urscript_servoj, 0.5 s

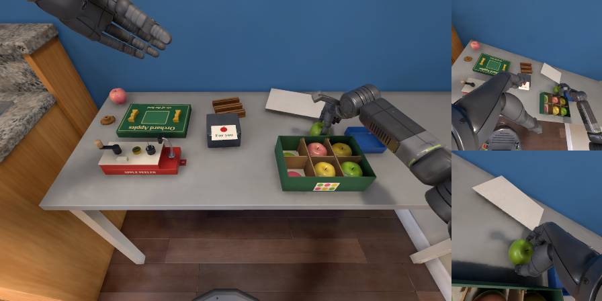R joints 66 40 -60 61 49 -57 38, 669 -352 53, 2 8 -100, 97 -26 0, 41, tips 15 7 125, 15 84 125, 6 44 74, -10 40 66, -21 39 60. L joints 91 42 -39 114 85 -95 111, 433 96 450, 3 -81 -59, -89 -28 35, 96, tips 15 12 123, 21 -106 124, 4 -106 125, -13 -107 122, -28 -104 102. Torso joints 285. Base. Head 0 46. Camera 96 -1 573, 66 0 -75, 0 -100 0
servoj([1.1482, 0.6947, -1.0454, 1.0695, 0.8502, -0.9940, 0.6590]) # right
rq_move(145) # right
set_thumb([0.015, 0.007, 0.125]) # right
set_index([0.015, 0.084, 0.125]) # right
set_middle([0.006, 0.044, 0.074]) # right
set_ring([-0.010, 0.040, 0.066]) # right
set_little([-0.021, 0.039, 0.060]) # right
servoj([1.5858, 0.7363, -0.6802, 1.9840, 1.4880, -1.6606, 1.9447]) # left
rq_move(0) # left
set_thumb([0.015, 0.012, 0.123]) # left
set_index([0.021, -0.106, 0.124]) # left
set_middle([0.004, -0.106, 0.125]) # left
set_ring([-0.013, -0.107, 0.122]) # left
set_little([-0.028, -0.104, 0.102]) # left
set_torso([0.285])
set_base([0.000, 0.000, 0.0000])
set_head([-0.0011, 0.7983])

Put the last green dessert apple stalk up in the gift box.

servoj([1.1748, 0.7067, -1.0356, 1.0992, 0.8586, -1.0392, 0.6585]) # right
rq_move(191) # right
set_thumb([0.016, 0.023, 0.124]) # right
set_index([0.016, 0.066, 0.124]) # right
set_middle([0.006, 0.044, 0.069]) # right
set_ring([-0.010, 0.040, 0.060]) # right
set_little([-0.020, 0.040, 0.054]) # right
set_head([-0.0025, 0.7990])
